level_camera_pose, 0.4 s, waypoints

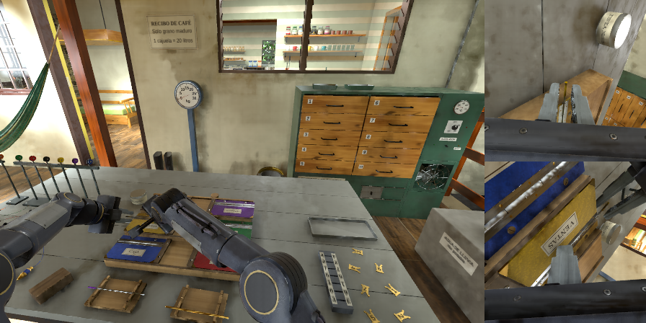R -286 472 582, -47 67 58, -66 -70 27, 0. L -397 483 611, 26 66 71, 8 -74 66, 16. Camera 529, 0 41 91, 100 0 0
R428618395453567558434430527000 L401621403526566571508426566016

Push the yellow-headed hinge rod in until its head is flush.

L394622404512567573508426567000
